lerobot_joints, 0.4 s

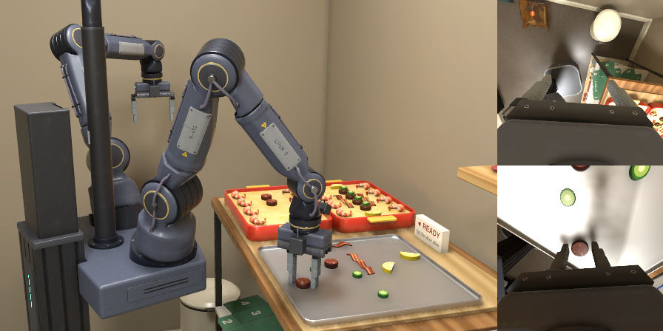R joints 62 10 21 124 -31 37 -44, 268 -424 31, 0 0 -100, 43 -90 0, 43. L joints -10 -7 -31 95 -23 84 54, 310 432 265, 0 0 -100, 96 -27 0, 110. Torso joints 517. Base. Camera -488 -1331 601, 54 80 -25, 83 -56 0
{"right_j1.pos": 61.9, "right_j2.pos": 10.0, "right_j3.pos": 20.6, "right_j4.pos": 123.7, "right_j5.pos": -31.0, "right_j6.pos": 37.1, "right_j7.pos": -43.9, "right_grip.pos": 39, "left_j1.pos": -9.7, "left_j2.pos": -7.3, "left_j3.pos": -31.0, "left_j4.pos": 94.9, "left_j5.pos": -22.5, "left_j6.pos": 83.9, "left_j7.pos": 54.1, "left_grip.pos": 100, "t1.pos": 517.0, "forward.pos": 0.0, "left.pos": 0.0, "turn_left.pos": 0.0}

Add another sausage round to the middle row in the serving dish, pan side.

{"right_j1.pos": 61.9, "right_j2.pos": 10.0, "right_j3.pos": 20.6, "right_j4.pos": 123.8, "right_j5.pos": -31.1, "right_j6.pos": 37.1, "right_j7.pos": -43.9, "right_grip.pos": 26, "left_j1.pos": -9.7, "left_j2.pos": -7.3, "left_j3.pos": -31.0, "left_j4.pos": 94.9, "left_j5.pos": -22.6, "left_j6.pos": 83.9, "left_j7.pos": 54.1, "left_grip.pos": 100, "t1.pos": 517.0, "forward.pos": -0.1, "left.pos": 0.2, "turn_left.pos": 0.0}
